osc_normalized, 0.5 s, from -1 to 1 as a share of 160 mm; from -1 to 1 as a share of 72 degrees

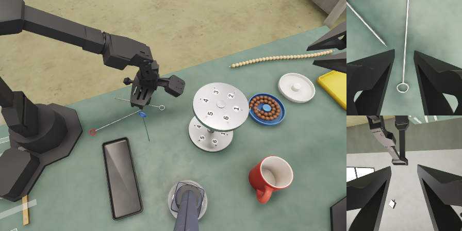R 253 -141 345, -31 93 -20, -95 -32 0, 30. L 254 214 29, 0 10 -99, 100 6 1, 22. Camera -72 18 599, 46 14 -88, 30 -95 1

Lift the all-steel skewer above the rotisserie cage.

[-0.002, -0.001, 0.000, 0.000, 0.000, 0.000, 0.09, -0.001, -0.005, -0.043, -0.003, 0.001, -0.001, 0.42]
